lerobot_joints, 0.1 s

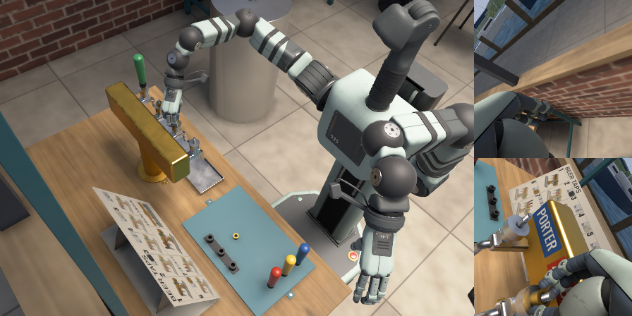R joints 146 75 44 92 62 -27 -106, 473 -411 264, -1 0 -100, 78 63 0, 16, tips 12 23 105, 21 53 106, 6 51 105, -8 35 50. L joints 166 4 17 71 73 -47 -13, 498 301 542, 1 0 -100, -66 -75 -1, 81, tips 13 10 103, 18 -89 104, 3 -89 105, -11 -90 102. Torso joints 691. Base. Camera 862 337 1237, -39 -43 -81, -80 60 7
{"right_j1.pos": 145.8, "right_j2.pos": 75.3, "right_j3.pos": 43.8, "right_j4.pos": 91.5, "right_j5.pos": 62.4, "right_j6.pos": -27.4, "right_j7.pos": -106.2, "right_grip.pos": 20, "right_thumb_x.pos": 12.3, "right_thumb_y.pos": 23.5, "right_thumb_z.pos": 104.9, "right_index_x.pos": 20.6, "right_index_y.pos": 52.8, "right_index_z.pos": 105.7, "right_middle_x.pos": 5.6, "right_middle_y.pos": 51.1, "right_middle_z.pos": 105.3, "right_ring_x.pos": -8.3, "right_ring_y.pos": 34.8, "right_ring_z.pos": 50.1, "left_j1.pos": 165.6, "left_j2.pos": 4.4, "left_j3.pos": 16.7, "left_j4.pos": 71.0, "left_j5.pos": 73.4, "left_j6.pos": -47.3, "left_j7.pos": -13.1, "left_grip.pos": 100, "left_thumb_x.pos": 12.6, "left_thumb_y.pos": 10.3, "left_thumb_z.pos": 103.3, "left_index_x.pos": 17.7, "left_index_y.pos": -89.0, "left_index_z.pos": 104.3, "left_middle_x.pos": 3.4, "left_middle_y.pos": -89.5, "left_middle_z.pos": 105.3, "left_ring_x.pos": -10.6, "left_ring_y.pos": -90.1, "left_ring_z.pos": 102.1, "t1.pos": 690.7, "forward.pos": 0.0, "left.pos": 0.0, "turn_left.pos": 0.0}

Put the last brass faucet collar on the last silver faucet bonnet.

{"right_j1.pos": 146.5, "right_j2.pos": 75.1, "right_j3.pos": 43.9, "right_j4.pos": 91.5, "right_j5.pos": 63.1, "right_j6.pos": -27.6, "right_j7.pos": -106.1, "right_grip.pos": 33, "right_thumb_x.pos": 12.3, "right_thumb_y.pos": 19.7, "right_thumb_z.pos": 104.8, "right_index_x.pos": 19.6, "right_index_y.pos": 58.5, "right_index_z.pos": 105.8, "right_middle_x.pos": 5.7, "right_middle_y.pos": 57.7, "right_middle_z.pos": 105.4, "right_ring_x.pos": -8.3, "right_ring_y.pos": 34.3, "right_ring_z.pos": 52.6, "left_j1.pos": 165.6, "left_j2.pos": 4.5, "left_j3.pos": 16.7, "left_j4.pos": 71.0, "left_j5.pos": 73.4, "left_j6.pos": -47.3, "left_j7.pos": -13.1, "left_grip.pos": 100, "left_thumb_x.pos": 12.6, "left_thumb_y.pos": 10.3, "left_thumb_z.pos": 103.3, "left_index_x.pos": 17.7, "left_index_y.pos": -89.0, "left_index_z.pos": 104.3, "left_middle_x.pos": 3.4, "left_middle_y.pos": -89.5, "left_middle_z.pos": 105.3, "left_ring_x.pos": -10.6, "left_ring_y.pos": -90.1, "left_ring_z.pos": 102.1, "t1.pos": 690.8, "forward.pos": 0.1, "left.pos": 0.1, "turn_left.pos": 0.0}
